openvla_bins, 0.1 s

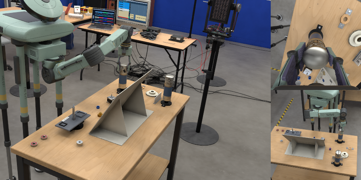R -76 -146 2055, -8 91 42, 99 10 -3, 49. Base. Camera 1752, 8 -91 -41

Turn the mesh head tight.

128 127 128 128 128 128 162 128 128 128
